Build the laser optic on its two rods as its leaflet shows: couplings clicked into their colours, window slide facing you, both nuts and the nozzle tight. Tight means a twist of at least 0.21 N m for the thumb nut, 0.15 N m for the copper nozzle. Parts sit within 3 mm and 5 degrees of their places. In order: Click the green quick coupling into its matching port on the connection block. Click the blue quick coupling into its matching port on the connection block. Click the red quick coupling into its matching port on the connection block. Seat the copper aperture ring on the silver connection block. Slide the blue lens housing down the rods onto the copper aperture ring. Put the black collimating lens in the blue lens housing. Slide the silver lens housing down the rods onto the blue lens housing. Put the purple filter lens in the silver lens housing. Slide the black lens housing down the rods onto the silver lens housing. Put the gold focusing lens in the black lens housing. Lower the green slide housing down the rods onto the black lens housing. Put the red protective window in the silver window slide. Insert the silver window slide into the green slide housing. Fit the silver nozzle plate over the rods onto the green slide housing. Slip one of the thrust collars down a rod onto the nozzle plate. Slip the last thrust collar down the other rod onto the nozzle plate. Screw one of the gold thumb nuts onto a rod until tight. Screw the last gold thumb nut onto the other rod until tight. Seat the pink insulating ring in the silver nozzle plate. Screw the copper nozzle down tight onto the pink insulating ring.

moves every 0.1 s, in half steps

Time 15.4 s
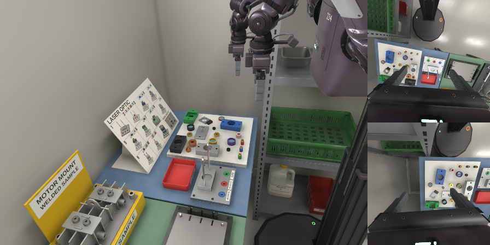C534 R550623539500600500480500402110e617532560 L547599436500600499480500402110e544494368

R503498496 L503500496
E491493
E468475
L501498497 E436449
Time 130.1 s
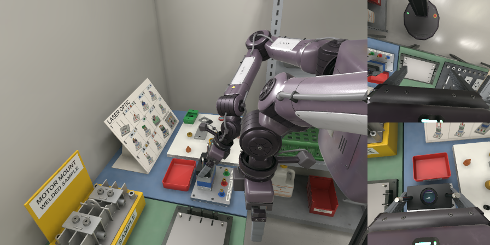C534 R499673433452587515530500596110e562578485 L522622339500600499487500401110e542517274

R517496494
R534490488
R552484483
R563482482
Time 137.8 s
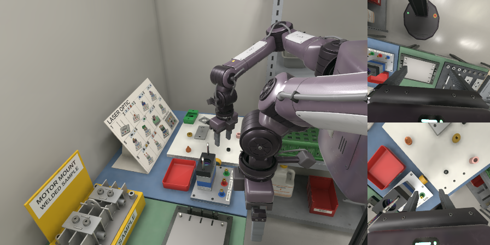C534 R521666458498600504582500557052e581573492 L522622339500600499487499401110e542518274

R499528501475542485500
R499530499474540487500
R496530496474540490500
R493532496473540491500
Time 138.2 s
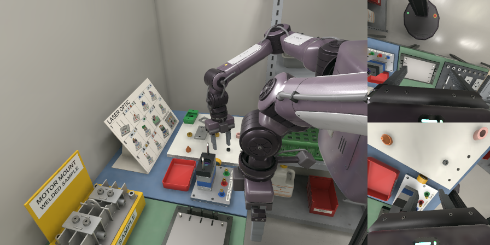C534 R519673458505598483596500528052e580575492 L522622339500600499487500401110e542518274

R493530496470540494500e503506500
R491530497470540497500
R489530498472542498500
R490530496472542501500
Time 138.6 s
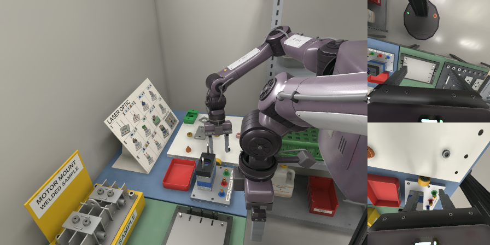C534 R517681457499592461600500497052e581578492 L522622339500600499487500401110e542518274

R489528498472540504500
R489524498476534505500
R490518499479528505500
R493512499485522505500
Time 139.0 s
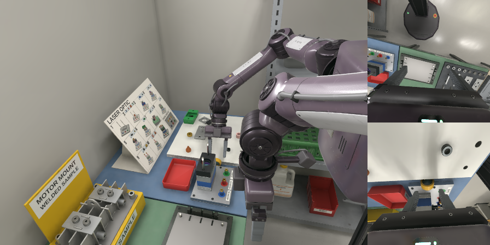C534 R514686457486584447596499473052e585580493 L522622339500600499487499401110e542518274

R496508499492514503500
hold
R501500499499502501500
hold
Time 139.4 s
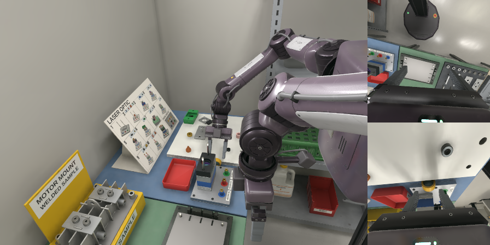C534 R514687457482582445595500469052e586581493 L522622339501600499487500401110e542518273

hold
R503508497
R504518496
R504526496
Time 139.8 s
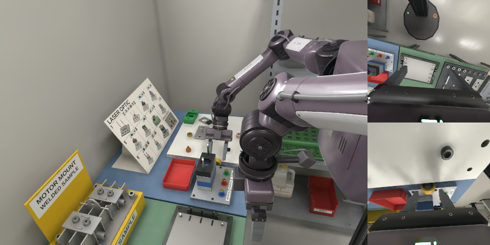C534 R514690457482582445595500469052e585582493 L522622339500600499487499401110e542518274

R503528497
R501524499
R501516499
hold
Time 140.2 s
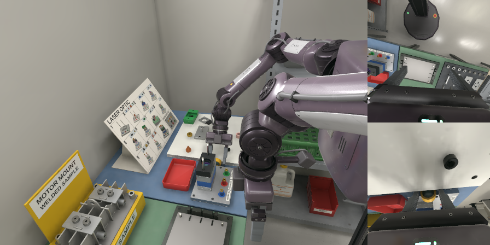C534 R514695457482582445595500469052e583584492 L522622339501600499487499401110e542518274

hold
R500498497500500500460
R500498497500500500460
R501498499500500500460
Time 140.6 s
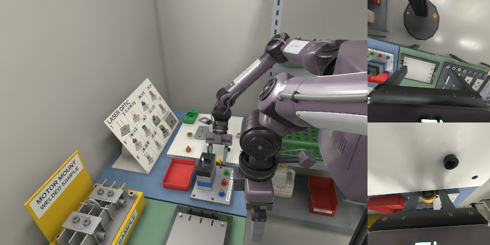C534 R514695457482582445595500469052e583584492 L522622339500600499487499401110e542518274

R501498499
R501498499501500501460
R503498497501500501490
R503498497500500500490
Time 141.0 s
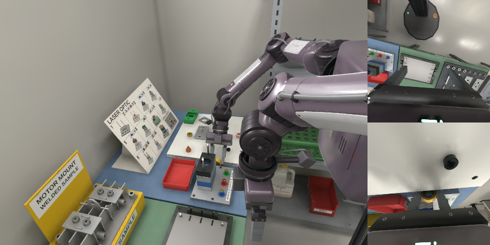C534 R514695457482582446595500469038e583584492 L522622339500600499487499401110e542518274

R501498499500500500490
hold
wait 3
R503480497
R503460497
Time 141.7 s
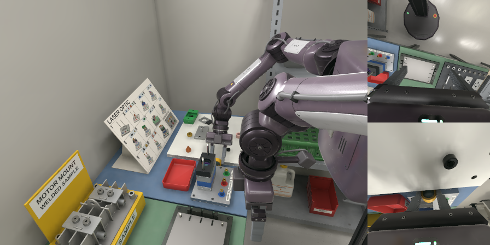C534 R514693457482582446595500469038e584583492 L522622339501600499487499401110e542518274

R501446499501498499500
R504444501506494497500
R506458503511490497500
R507478507514484497500
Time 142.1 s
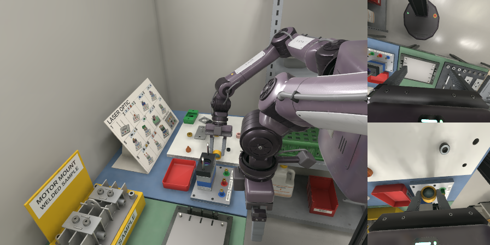C534 R515683458485585449596500473038e588580493 L522622339500600499487499401110e542518274

R510492510518480495500
R509496511524476495500
R510498512525474496500e470492497
R510498512525474496500
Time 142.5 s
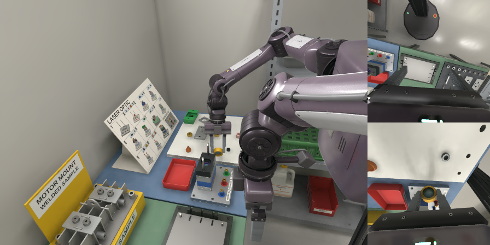C534 R516682461496592461599500490038e584578493 L522622339501600499487499401110e542518274

R512496514527474498500
R510496515527474500500
R509494514526474502500
R508494515527474503500
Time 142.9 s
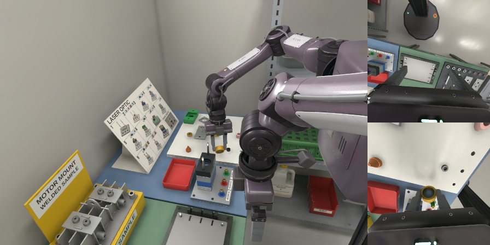C534 R518682464502598480600500510038e581577492 L522622339500600499487499401110e542518274

R506496514527474503500
R506496514526474505500
R506494514526474508500
R506492514524474509500
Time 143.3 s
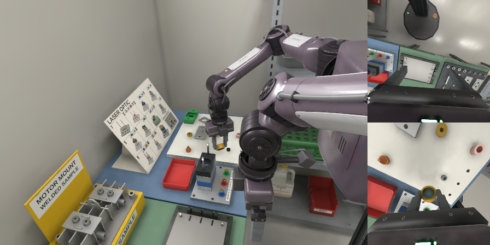C534 R519681468500600500595500530038e580576492 L522622339501600499487499401110e542518274

R506492514524474509500
R505494513524474509500
R503494514524476512500
R503492514523476513500
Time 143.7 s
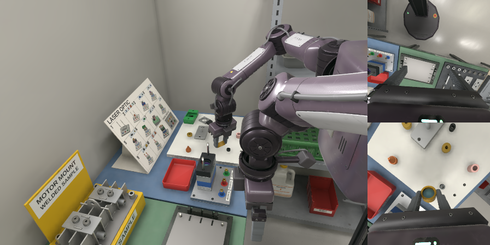C534 R520680472490598518588500548038e583576493 L522622339501600499487499401110e542518274

R503494511522474515500
R502494510522474515500
R502496510520474516500
R500496508519474518500
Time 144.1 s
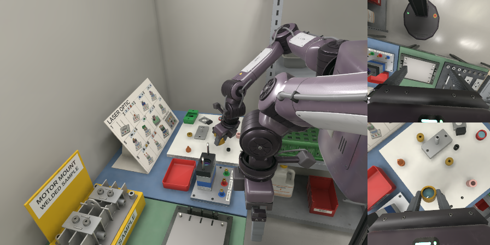C534 R520679474475592530577500564038e590576493 L522622339501600499487499401110e542518274

R499498507519474518500
R497500506518474519500
R497502503516472521500
R499504501515472522500
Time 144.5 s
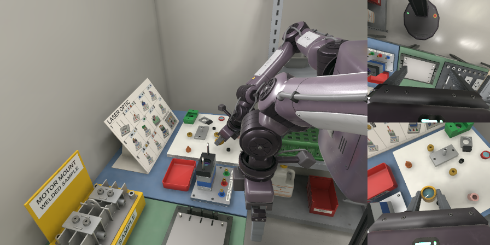C534 R519679476456583535562500578038e600576494 L522622339501600499487500401110e542518274

R499504501515474522500
R496504502514474524500
R496504502512474525500
R496504502512474525500
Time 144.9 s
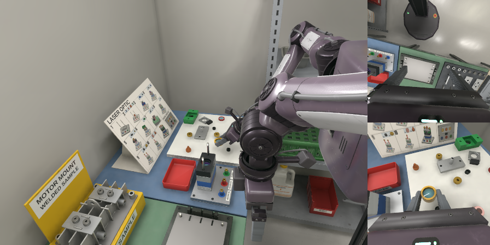C534 R518681477437571532546500589038e604576493 L522622339500600499487500401110e542518274

R496502499511476524500
R497504497509480519500
R500514497506486514500e480524498
R500528497502490510500e476532497
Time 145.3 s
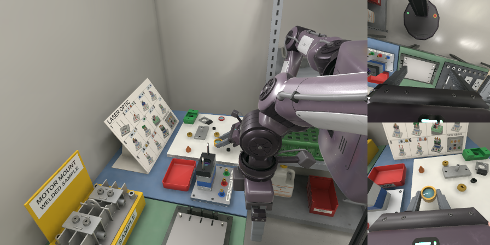C534 R518683477424559526532500595038e600580493 L522622339500600499487499401110e542518274

R500536497e473530497
R501536499e472530495
R501528499501500501500
R503516497
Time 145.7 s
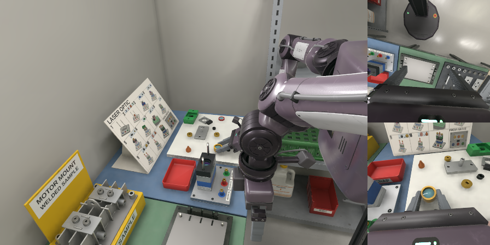C534 R517691477422557524530500595038e595586493 L522622339501600499487499401110e542518274

R503506497
hold
hold
hold
R501498499500500500514
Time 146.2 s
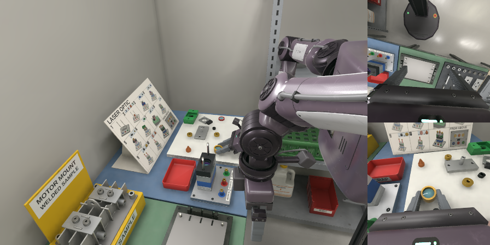C534 R518692477422557525530500595038e594587492 L522622339500600499487500401110e542518274

hold
hold
hold
hold
hold
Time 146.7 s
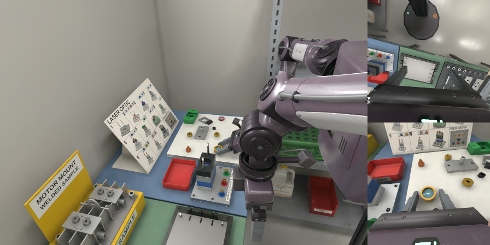C534 R518692477422557525530500595052e594587492 L522622339500600499487499401110e542518274

R501482499
R501466499
R501462499500500494500
R501468496497500489500
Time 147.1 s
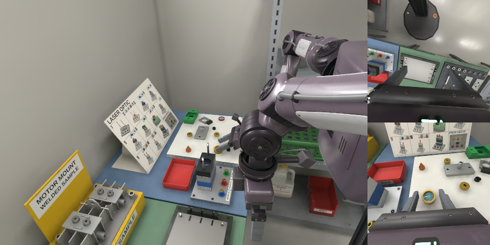C534 R517686477423560524530500595052e598583493 L522622339500600499487499401110e542518274

R499478499494500483500
R499490499492500476500
R499494499490500469500
R500492500489500468500
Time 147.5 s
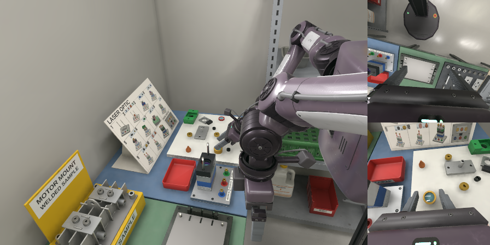C534 R517683477436574520530500595052e605576493 L522622339501600499487499401110e542518274

R501492501490500469500
R503494500492500471500
R501494499494500478500
R501496499497500486500
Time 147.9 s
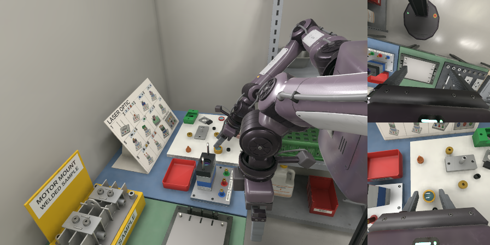C534 R516682477451586516530500595052e605574493 L522622339501600499487499401110e542518274

hold
R503498497
hold
hold
R501508499
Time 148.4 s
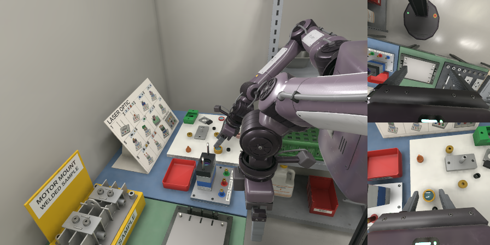C534 R517682477452586515530500595052e605575493 L522622339500600499487499401110e542518274

R500520497
R500528497
R500528497
R501522499
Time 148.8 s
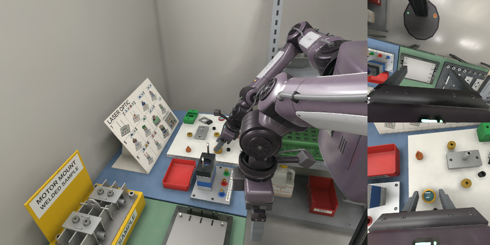C534 R516688477452586515530500595052e601577494 L522622339501600499487500401110e542518274

R503516497500500500500
R503508497
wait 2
R501498499500500500460
R501498499500500500460
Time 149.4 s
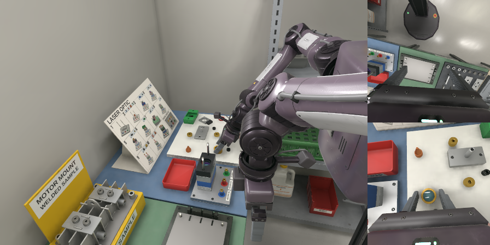C534 R516690477452587515530500595052e600578494 L522622339500600499487500401110e542518274

R501498499500500500460
hold
hold
R501498499500500500461
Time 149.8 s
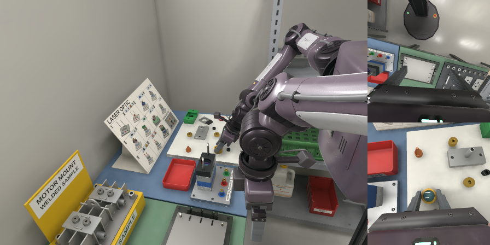C534 R516690477452587515530500595038e600578494 L522622339500600499487499401110e542518274

hold
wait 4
R503480497
R503462497
R503448494
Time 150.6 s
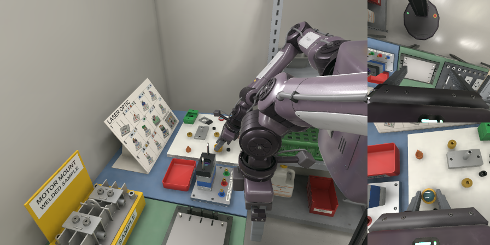C534 R516688477452587515530500595038e602576494 L522622339501600499487499401110e542518274

R504442487
R508448471
R511460453
R513466436
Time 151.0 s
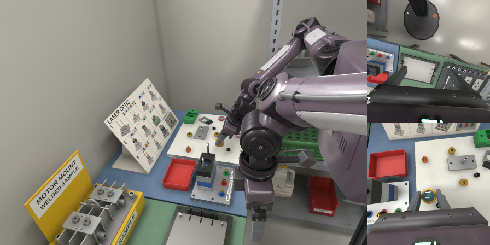C534 R518676471452587515530500595038e607573493 L522622339500600499487499401110e542518274

R517468423
R515466410
R511466403
R498464402
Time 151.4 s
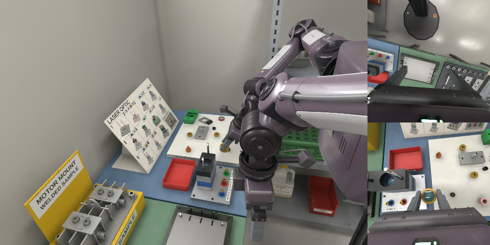C534 R521669453452587515530500595038e603575494 L522622339500600499487499401110e542518274

R487462406e392528498
R476464415
R469470427
R461480448
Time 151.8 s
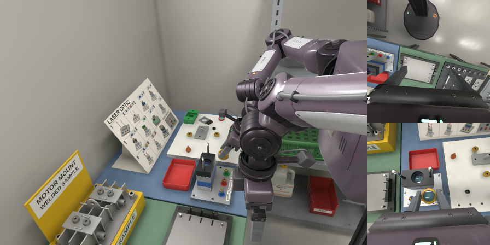C534 R516662435452587515530500595038e578581491 L521622339501600499487499401110e542518274

R451488468
R444498489
R446508505
R458510510
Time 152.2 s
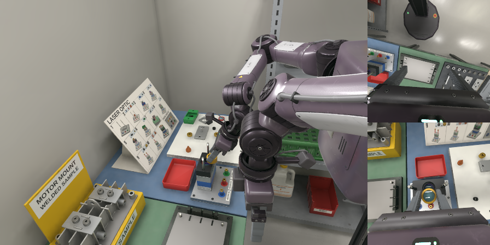C534 R504661431453587515530500595038e567583487 L522622339500600499487500401110e542518274

R472506509
R486500503
R497498500
R501498499
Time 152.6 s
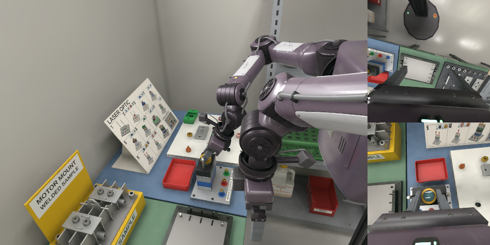C534 R500662433453587515530500595038e566583487 L522622339500600499487499401110e542518274

hold
hold
R503504500
R501508501
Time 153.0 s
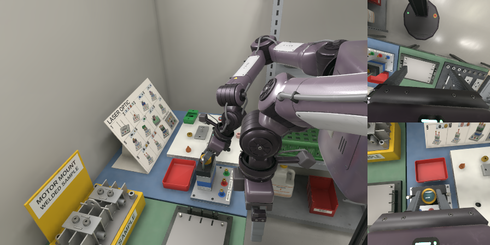C534 R500663433453587515530500595038e566583487 L522622339500600499487500401110e542518274

R501510501
R501510499
R503512497
R503512497
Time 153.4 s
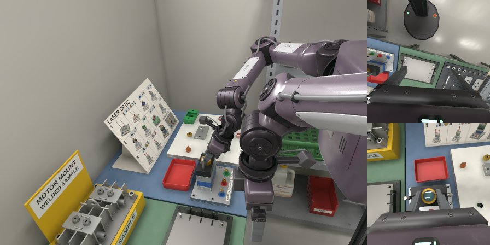C534 R500666433452587515530500595038e567584487 L522622339500600499487500401110e542518274

hold
R503500500
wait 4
R501500499500500500510
R501500499500500500507
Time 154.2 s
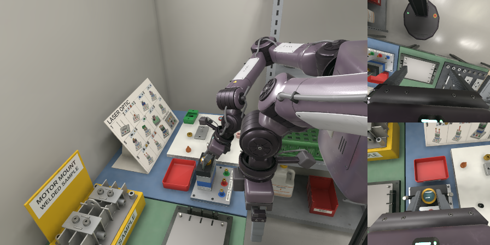C534 R500666433452587515530500595038e567584487 L522622339500600499487500401110e542518274

hold
hold
R501498499
hold
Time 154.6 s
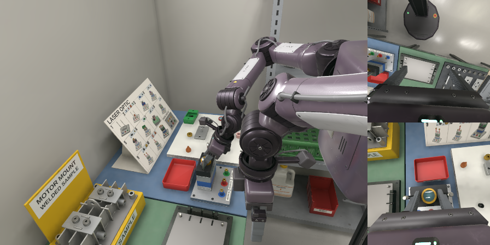C534 R500667433452587515530500595045e567584487 L522622339500600499487500401110e542518274

hold
hold
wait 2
R517494494
R535488489
